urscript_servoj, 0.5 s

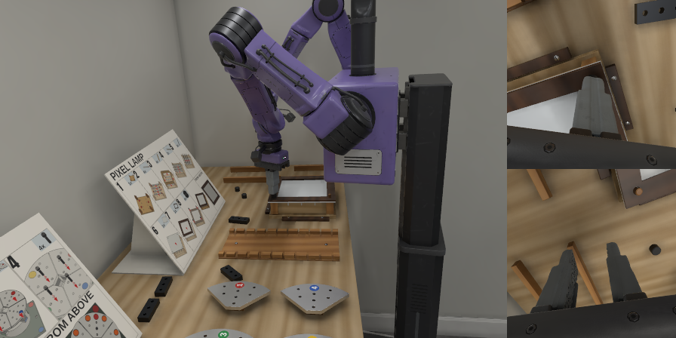R joints 166 -11 9 130 24 -40 11, 380 -180 132, 0 0 -100, 0 100 0, 34. L joints 138 13 49 133 -50 -50 -6, 301 49 90, 0 0 -100, 94 -34 1, 0. Torso joints 777. Base. Camera -39 1061 531, 35 -88 -33, -94 -34 -8
servoj([2.8902, -0.1858, 0.1642, 2.2770, 0.4227, -0.6951, 0.1849]) # right
rq_move(162) # right
servoj([2.4059, 0.2251, 0.8499, 2.3220, -0.8761, -0.8787, -0.1049]) # left
rq_move(255) # left
set_torso([0.777])
set_base([0.000, 0.000, 0.0000])

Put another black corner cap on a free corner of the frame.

servoj([2.8883, -0.1855, 0.1623, 2.2719, 0.4230, -0.7009, 0.1862]) # right
servoj([2.4044, 0.2242, 0.8511, 2.3205, -0.8813, -0.8797, -0.1001]) # left
rq_move(228) # left
set_torso([0.776])
set_base([0.000, 0.000, -0.0003])
